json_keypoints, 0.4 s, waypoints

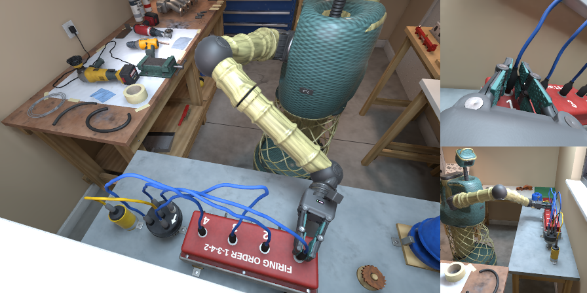R 867 186 999, 100 4 1, 4 -100 0, 16. Base. Camera 1037 103 1536, -49 -37 -79, -52 85 -8
{"arm": {"points": [747.4, 180.9, 997.0, 866.6, 203.6, 998.5, 868.0, 167.7, 998.5]}, "base": [0.0, 0.0, 0.000]}

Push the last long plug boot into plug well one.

{"arm": {"points": [750.4, 180.8, 971.6, 869.9, 195.5, 969.8, 870.7, 175.5, 969.8]}, "base": [0.0, 0.0, -0.001]}
